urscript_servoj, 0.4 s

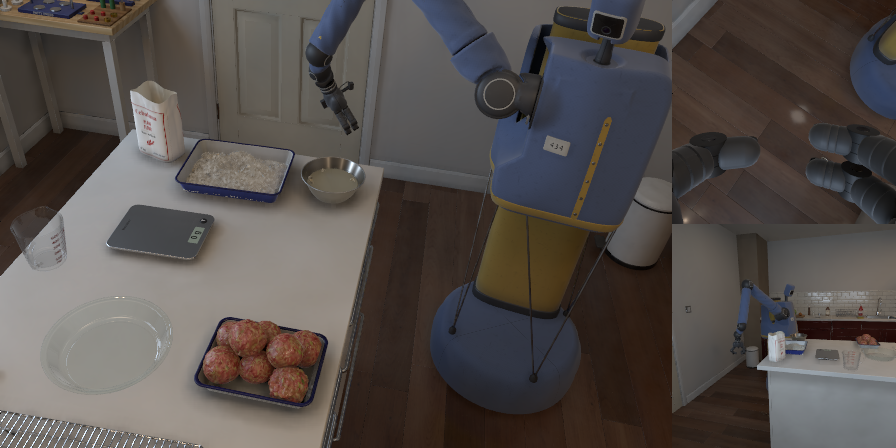R joints 23 135 -109 113 -37 30 22, -191 -758 752, -30 35 -89, 76 65 0, 36, tips 0 -30 159, 15 28 160, -15 29 160. Torso joints 516. Base. Camera 1735 -180 1890, -75 -23 -62, -34 94 6
servoj([0.4060, 2.3577, -1.8972, 1.9806, -0.6394, 0.5260, 0.3844])
rq_move(195)
set_thumb([0.000, -0.030, 0.159])
set_index([0.015, 0.028, 0.160])
set_middle([-0.015, 0.029, 0.160])
set_torso([0.516])
set_base([0.000, 0.000, 0.0000])

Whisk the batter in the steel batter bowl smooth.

servoj([0.4345, 2.3000, -1.9051, 2.0093, -0.6072, 0.4202, 0.4048])
rq_move(209)
set_thumb([0.000, -0.024, 0.158])
set_index([0.015, 0.024, 0.159])
set_middle([-0.015, 0.025, 0.159])
set_base([0.000, 0.000, -0.0002])
